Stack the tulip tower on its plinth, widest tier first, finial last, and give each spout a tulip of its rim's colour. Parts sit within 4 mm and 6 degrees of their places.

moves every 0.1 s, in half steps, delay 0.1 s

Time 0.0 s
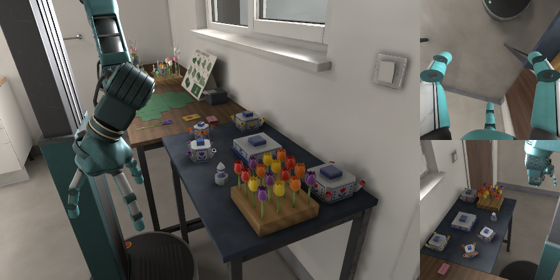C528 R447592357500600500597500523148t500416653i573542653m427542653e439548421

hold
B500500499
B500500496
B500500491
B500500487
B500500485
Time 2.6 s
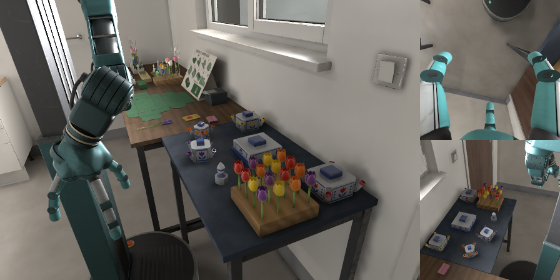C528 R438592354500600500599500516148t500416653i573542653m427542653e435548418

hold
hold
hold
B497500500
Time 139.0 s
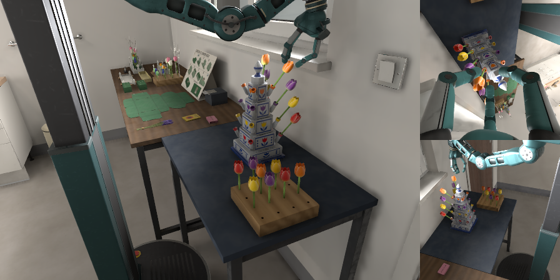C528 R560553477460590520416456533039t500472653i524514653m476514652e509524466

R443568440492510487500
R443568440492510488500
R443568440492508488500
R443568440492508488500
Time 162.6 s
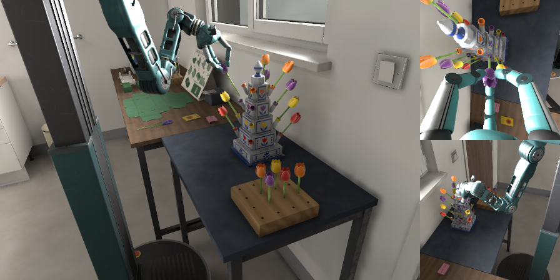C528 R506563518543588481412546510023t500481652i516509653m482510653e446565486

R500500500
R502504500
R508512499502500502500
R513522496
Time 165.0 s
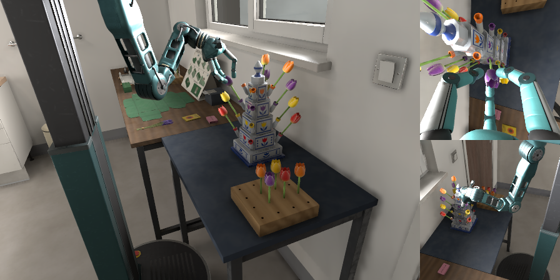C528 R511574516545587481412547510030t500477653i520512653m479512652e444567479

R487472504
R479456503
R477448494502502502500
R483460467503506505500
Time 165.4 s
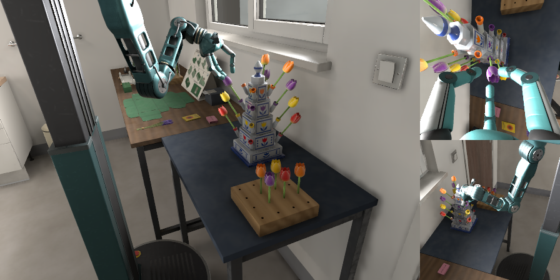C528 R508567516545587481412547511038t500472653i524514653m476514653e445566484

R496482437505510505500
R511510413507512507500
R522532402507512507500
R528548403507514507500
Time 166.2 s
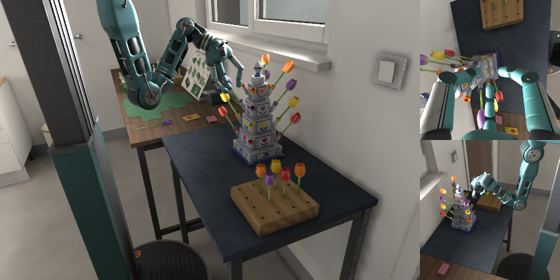C528 R513577481532593484411536530039t500472653i524514653m476514653e438570462

R527556409505516505500
R528556407505516505500
R528556407505514505500
R528554407505514507500
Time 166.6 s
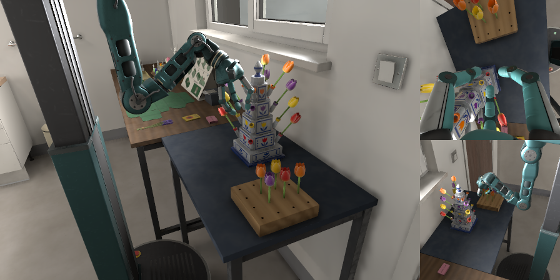C528 R519589461525596485414529542039t500472653i524514653m476514653e434570459

R526552407505516507500
R526550405505518505500
R526550405505516505500
R525546409503516505500
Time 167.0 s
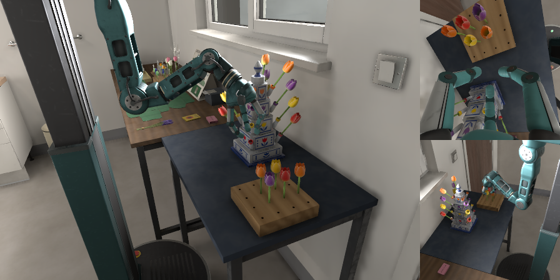C528 R524601441519598488418522553039t500472653i524514653m476514653e438570459

R522540418503514505500
R516530442503510505500
R510518465500506502500
R505508485
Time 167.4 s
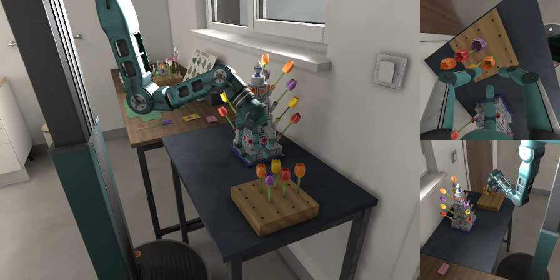C528 R528609425514599490423517561039t500472653i524514653m476514653e444570457

hold
R500498502500500500500
hold
R500500500
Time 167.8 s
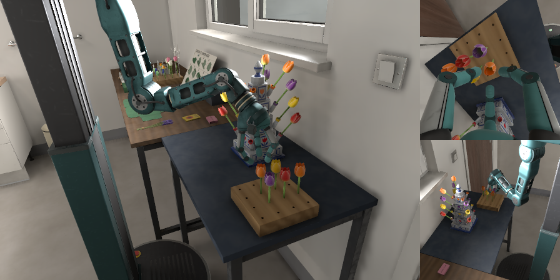C528 R528609424514598489423518562039t500472653i524514653m476514653e444570457

R500504498
R502514498
R504524499
R507532497
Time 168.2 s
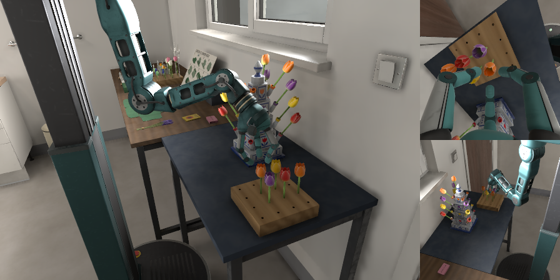C528 R528611424514598489423517562039t500472653i524514653m476514653e444570457

R505536495t500504500i496498500m503498500
R505532497t500506500i495497500m505497500
R502522498
R500510498t500506500i495497500m505497500
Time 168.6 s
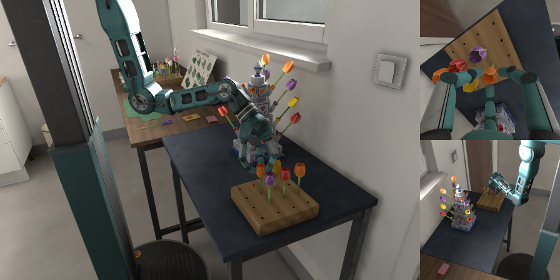C528 R530618423514598489423517562031t500477653i521512653m479512653e444569457

Rt500506500i495497500m505497500
R500500500t500506500i495497500m505497500
Rt500503498i496498498m503498498
R500498500t500502498
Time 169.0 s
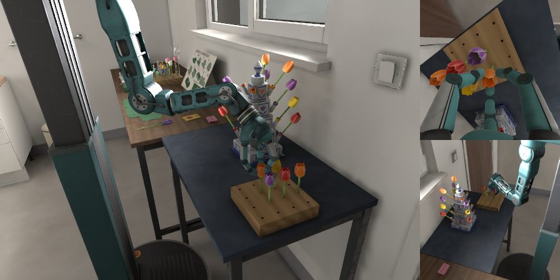C528 R530619423514598489423518562025t500480654i518510654m482511654e444569457

R500486500
R500466500
R500438500
R499418508
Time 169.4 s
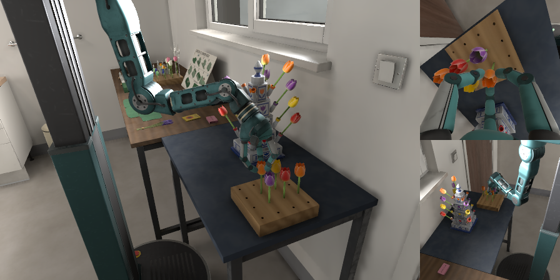C528 R530614423514598489423518562025t500480653i517510653m482511652e445569456

R495418532496496497500
R488426557493494495500
R483434578491492492500
R479442590489492490500
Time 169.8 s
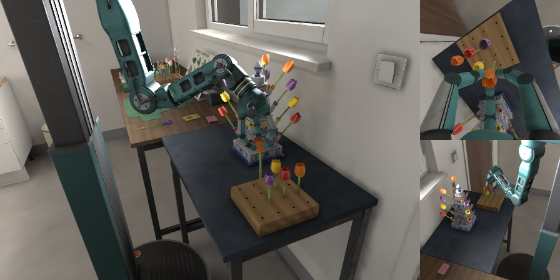C528 R528598430517598487422521559024t500480653i517510653m482511652e444570458

R478446596490492488500
R478448596492490488500
R478448594492488488500
R476446593489488490500
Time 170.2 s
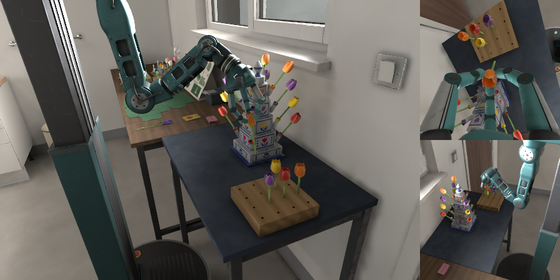C528 R523584452528594480421534551024t500480652i517510653m482511652e438570461

R476444593489490490500
R476442593490490488500
R475442591490490488500
R475440591490488488500
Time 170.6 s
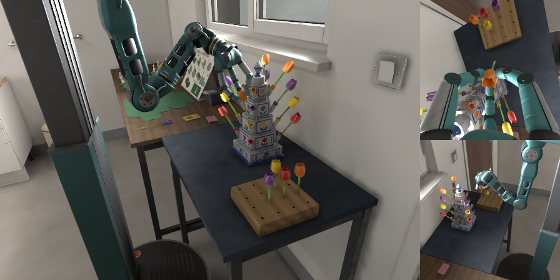C528 R518571472538589475421545541024t500480652i517510653m482511652e441570465

R475438589492488488500
R477438589492490488500
R479438592494490489500
R478442594496490489500
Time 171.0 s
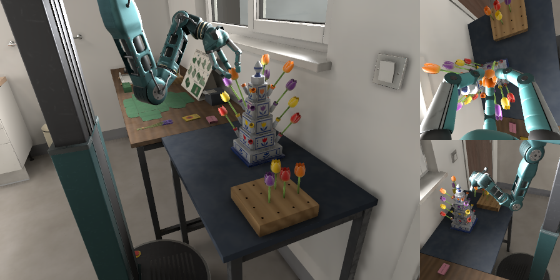C528 R513559489547584472422554532024t500480652i517510653m482510652e445568474

R482452594497490491500
R487462589499490494500
R492476572503492496500
R498490550505494497500
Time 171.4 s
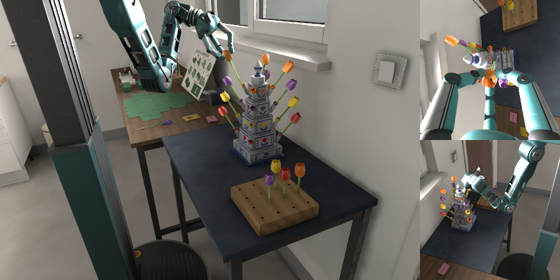C528 R509548512555579475424560525024t500480652i517510653m482510652e447562492

R500498524
hold
hold
hold
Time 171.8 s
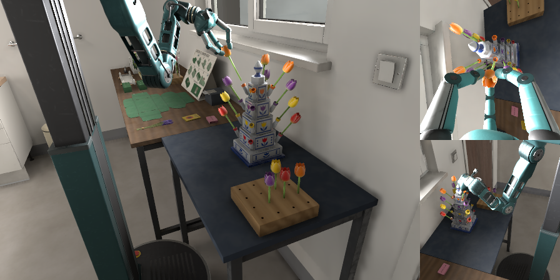C528 R509547517556579477424561524024t500480652i517510653m482510652e447562494

R502500500
R506508499496500499500
R509518497494502497500
R511528494
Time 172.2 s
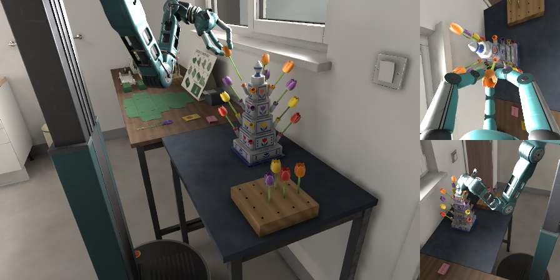C528 R510548517557579475425562523024t500480652i517510653m482510652e447562492

R515532492
R515532492
R513530494
R509524495497500495500
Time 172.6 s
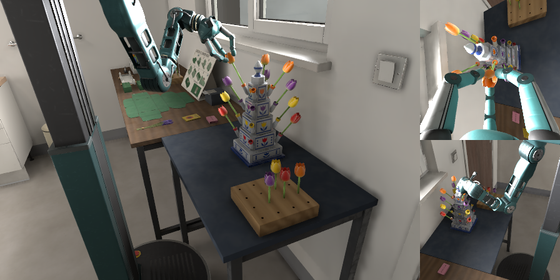C528 R513555515557578474425562523024t500480652i517510653m482510652e446564488

R502520500497498493500
R498512502499498496500
R498504500498500498500
hold
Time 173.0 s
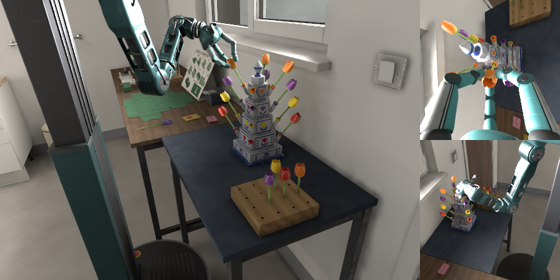C528 R514559515560576473427565522024t500480652i517510653m482510652e445565485

hold
Ri498499499m501498499
Rt500501500i499500500m500499500
Rt500499500i501500500m499500500
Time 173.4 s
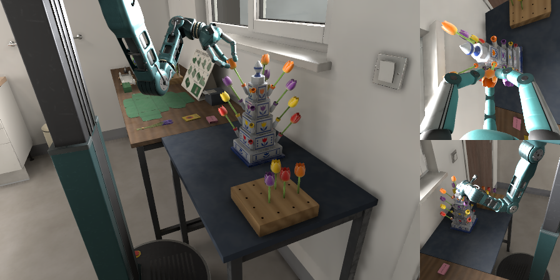C528 R514559515560575473428565522024t500480652i517510653m482511652e445565485

Rt500498500i501501500m499501500
Rt500498500i502501500m498501500
Rt500497500i502501500m498501500
Ri503501500m498501500
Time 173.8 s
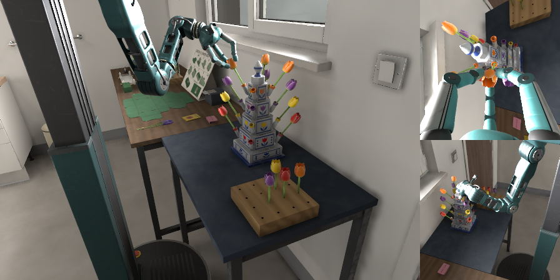C528 R514559515560575473428565522027t500478653i519511653m481511652e445565485

Rm499500500
R500498500t500498500i502501500m499501500
R493488503t500496500i504502500m497502500
R483476507
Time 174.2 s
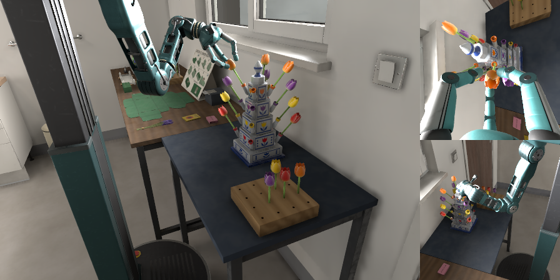C528 R514558515560575473428565522033t500475653i521512653m479512652e445565486

R470460507502502500500
R463450502502504502500
R471456479503508505500
R486472451507512507500
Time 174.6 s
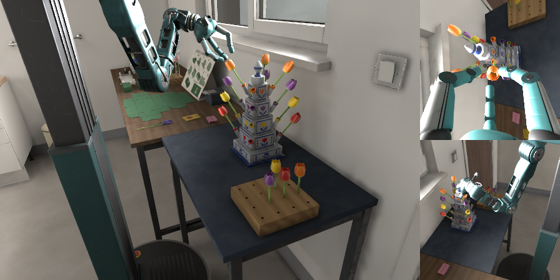C528 R507549515559576473427564524039t500472653i524514653m476514652e445563491

R507498424509518510500
R523524409510522514500
R536544409510522514500
R540554416510520512500
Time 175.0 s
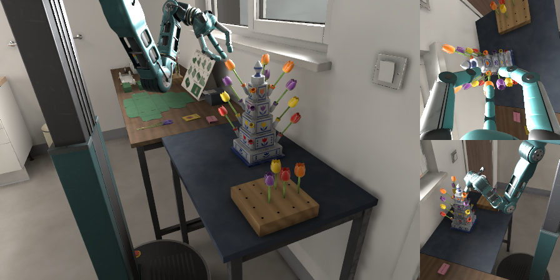C528 R509551499548583471427556538039t500472653i524514653m476514652e449565484

R541560424510518512500
R542564428510518512500
R543564426510518512500
R543564424512518512500
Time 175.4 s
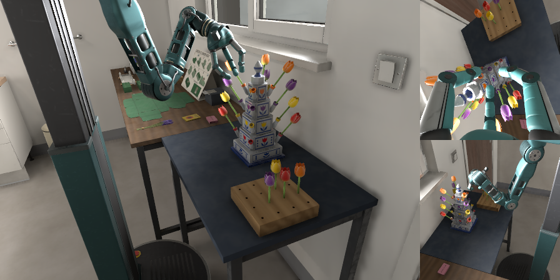C528 R517563484537589472428546551039t500472653i524514653m476514652e450567476

R543562422514518513500
R543562422514518511500
R542560420514520511500
R540558419514520511500
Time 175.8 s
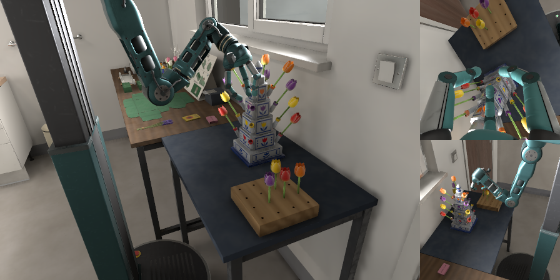C528 R527579464523595478433532567039t500472653i524514653m476514652e453568467

R540554417515520509500
R542554416515520509500
R541552414513520508500
R541550412513520508500
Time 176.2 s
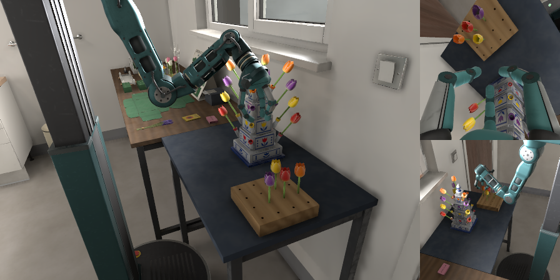C528 R535591446513598487443518580039t500472653i524514653m476514652e460566461

R539550411513520508500
R537552413511522508500
R534550418509520508500
R531546426509518508500
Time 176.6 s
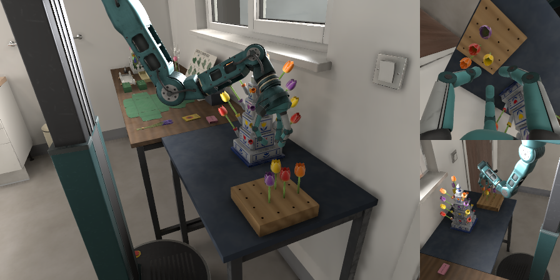C528 R542603427504600496456506589039t500472653i524514653m476514652e470562453

R521534447507514505500
R512522467504508503500
R506510487500504500500
R502502498
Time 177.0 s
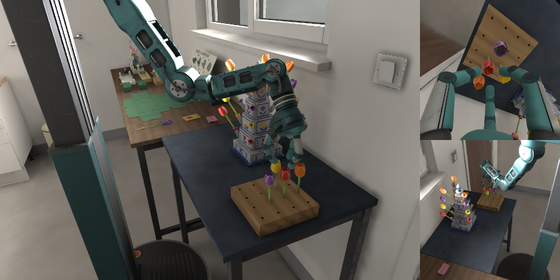C528 R546609417500600501463499593039t500472653i524514653m476514652e476558449

hold
hold
R502510500
R502522500
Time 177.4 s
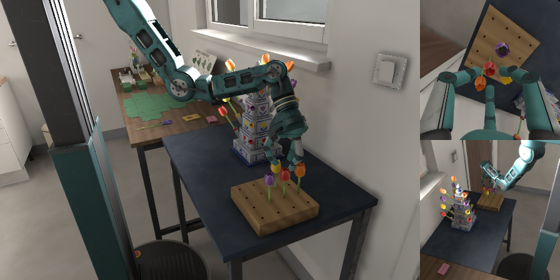C528 R546610417500600500464500593039t500472653i524514653m476514652e476558449

R502530500500500502500
R500532500t500504500i497498500m502499500
R500528502t500506500i495497500m504498500
R500520502
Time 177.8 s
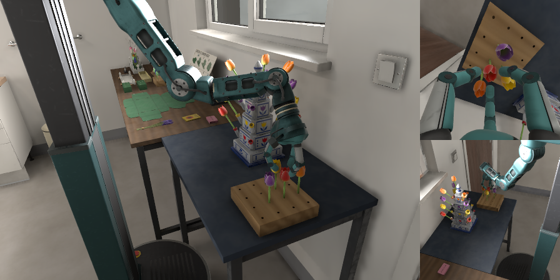C528 R547616417499600500464500593037t500474653i523513653m477513652e476558449

R500510500t500506500i495497500m504498500
Rt500506500i495497500m504498500
Rt500506500i495497500m504498500
Rt500502499i497498499m502499499
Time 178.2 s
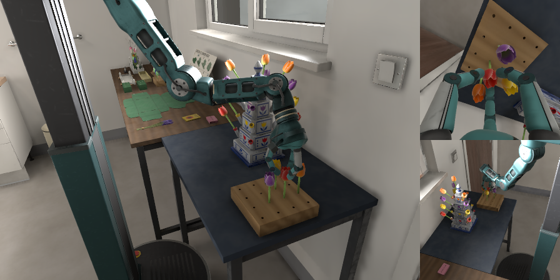C528 R547618417499600500464500593026t500480653i518511653m480511653e477558449

Rt500502498i496498497m503498498
R500488500
R500470500i497498498
R500442500
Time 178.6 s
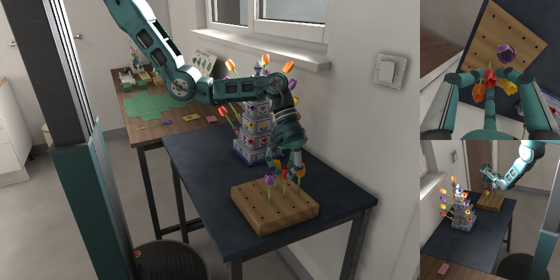C528 R547617417499600500464500593026t500480653i518510652m481511652e476558449

R498420500500500498500
R496404501501500496500
R491398503503500492500
R492396509504500488500
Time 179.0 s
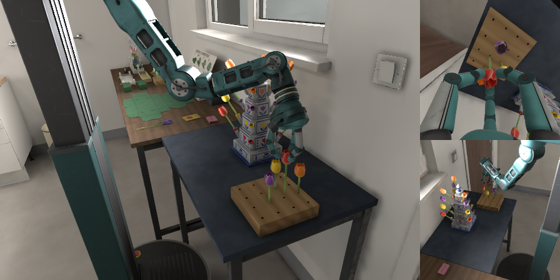C528 R546598417502600500464501593025t500480652i518510652m481511652e476558448

R493404517506502487500
R492428535510500488500
R487458551514498488500
R474490571520498489500
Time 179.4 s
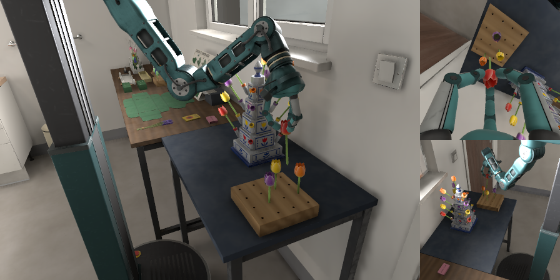C528 R545580423513599506464499593025t500480652i518510652m481511652e476558449

R462516583524498492500
R453530585523498496500
R450538583523496498500
R450540583523496498500
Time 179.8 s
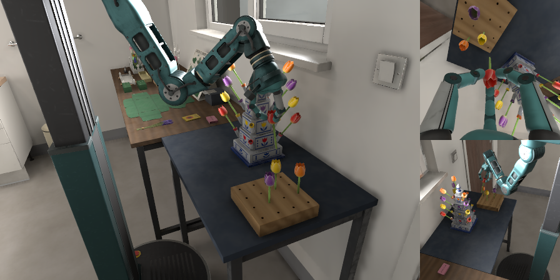C528 R536584441518596522462486592025t500480652i518510652m481511652e464565454

R452540581525498498500
R455536578522498500500
R458532570518498499500
R469524552514498500500
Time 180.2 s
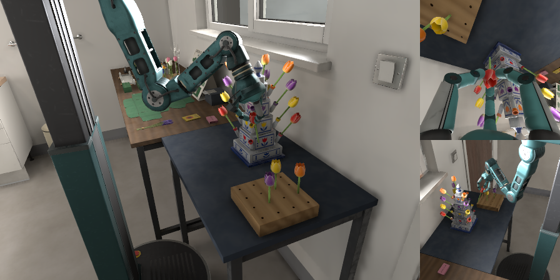C528 R527591457519591536460473588025t500480652i518510652m481511652e453568457

R481514531510500500500
R492506513
hold
hold
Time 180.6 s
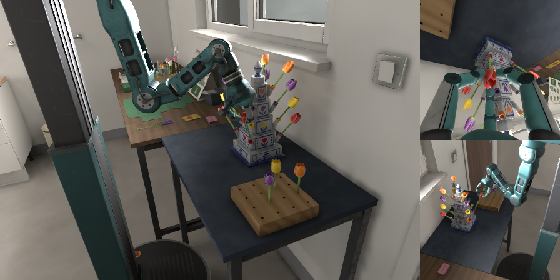C528 R522594465519588543460467585025t500480652i518510652m481511652e446569459

R503508505500498502500
R506518511499498504500
R508526515
R508532515
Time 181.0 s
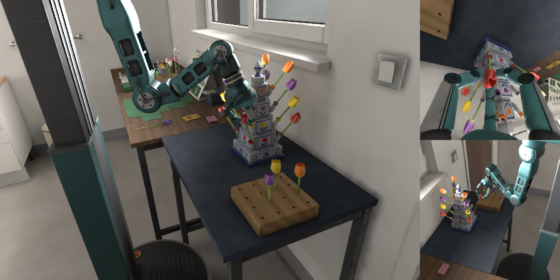C528 R523596466518588543460466585025t500480652i518510652m481511652e446569459

R506532515
R506530515
R503526509504500499500
R500520502507500497500
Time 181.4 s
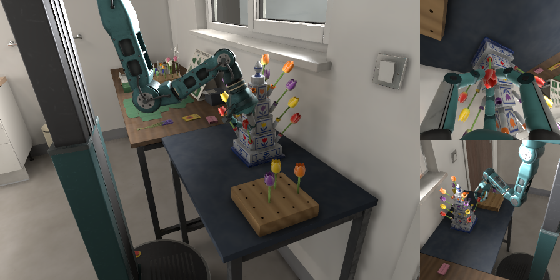C528 R524604470517588543460466585025t500480652i518510652m481511652e445569459

R498510498505500497500
hold
hold
hold
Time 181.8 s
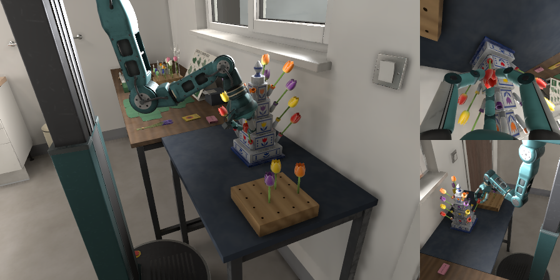C528 R524606470519587546459464584025t500480652i518510652m481511652e443570459

hold
hold
hold
Ri498499499m502499499
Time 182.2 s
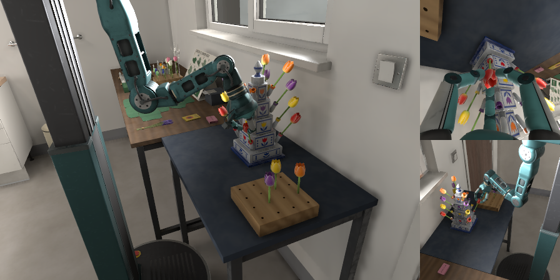C528 R524606470519587546459464584025t500480652i518510652m481511652e443570459

Rt500501500i499500500m501500500
Rt500499500i501500500m499500500
Ri501501500m499501500
Rt500498500i502501500m498501500
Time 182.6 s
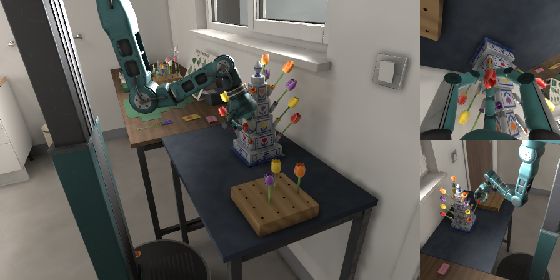C528 R524606470519587546459464584026t500480653i518511653m480511652e443570459

Rt500497500i502501500m498501500
Ri502501500m498501500
Rt500497500m499500500
Ri502501500
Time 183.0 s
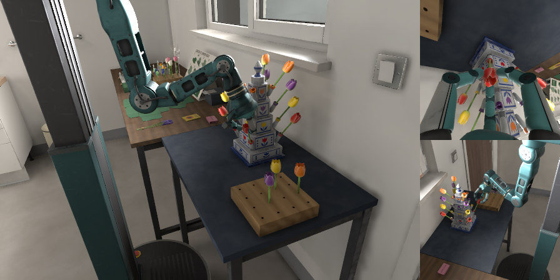C528 R524606470519587546459464584032t500477653i521512653m478513652e443570459

R499490496t500496500i503502500m498501500
R496476489
R493464479498500500500
R495458469496500501500
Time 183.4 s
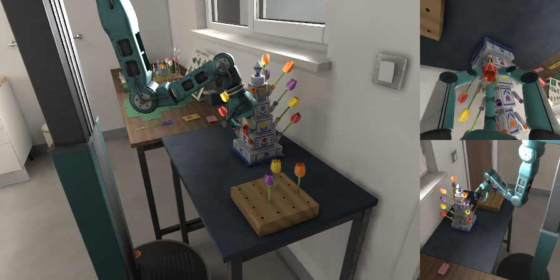C528 R524603469519587546459464584037t500473653i523513653m477513652e444570459

R509472457489498502500
R523496445481494505500
R538514433473492506500
R548520421466490507500
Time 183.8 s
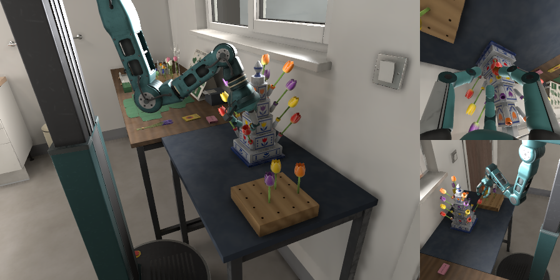C528 R525598459516591539458471586039t500472653i524514653m476514652e449569458

R551524415466490511500
R551524413466490511500
R546526418468490511500
R540528428472490511500
